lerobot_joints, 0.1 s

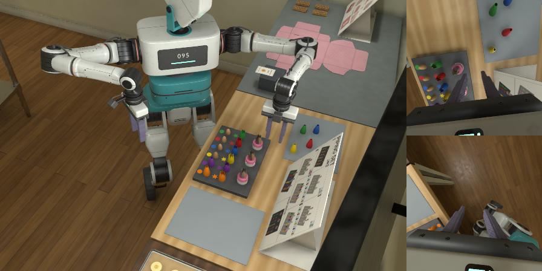R joints 124 52 -109 118 -69 88 132, 381 -220 176, 0 0 -100, -94 -34 0, 57. L joints 100 60 -95 102 96 -93 7, 455 313 116, 0 0 -100, 58 82 0, 42. Torso joints 296. Base. Camera 1446 -227 1223, -68 17 -71, 22 98 2
{"right_j1.pos": 123.8, "right_j2.pos": 52.4, "right_j3.pos": -109.4, "right_j4.pos": 118.0, "right_j5.pos": -68.5, "right_j6.pos": 88.1, "right_j7.pos": 132.1, "right_grip.pos": 45, "left_j1.pos": 100.2, "left_j2.pos": 60.1, "left_j3.pos": -95.0, "left_j4.pos": 102.4, "left_j5.pos": 95.7, "left_j6.pos": -92.6, "left_j7.pos": 6.9, "left_grip.pos": 33, "t1.pos": 296.0, "forward.pos": 0.0, "left.pos": 0.0, "turn_left.pos": 0.0}

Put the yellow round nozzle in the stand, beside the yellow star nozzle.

{"right_j1.pos": 123.9, "right_j2.pos": 52.3, "right_j3.pos": -109.3, "right_j4.pos": 117.9, "right_j5.pos": -68.3, "right_j6.pos": 88.3, "right_j7.pos": 132.1, "right_grip.pos": 45, "left_j1.pos": 100.8, "left_j2.pos": 65.4, "left_j3.pos": -95.9, "left_j4.pos": 99.9, "left_j5.pos": 94.8, "left_j6.pos": -93.2, "left_j7.pos": -0.9, "left_grip.pos": 33, "t1.pos": 293.7, "forward.pos": -0.2, "left.pos": 0.0, "turn_left.pos": 0.0}
